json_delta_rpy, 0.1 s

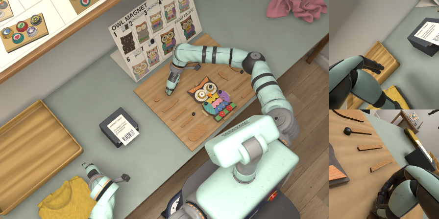R 531 -152 8, 0 0 -100, -29 96 0, 5, tips 15 25 91, 15 49 93, 6 37 62. L 401 335 190, -1 0 -100, -100 0 1, 81, tips 13 10 103, 18 -89 104, 3 -90 105. Base. Camera 76 344 1431, 27 -27 -93, -67 -74 2

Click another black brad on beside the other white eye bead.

{"right": {"position": {"x": -0.1, "y": -0.1, "z": 0.4}, "grip": 0.02, "thumb": {"thumb_x": 0.0, "thumb_y": 1.3, "thumb_z": -0.4}, "index": {"index_x": 0.4, "index_y": -1.5, "index_z": -0.8}, "middle": {"middle_x": 0.0, "middle_y": 0.0, "middle_z": -1.6}}}
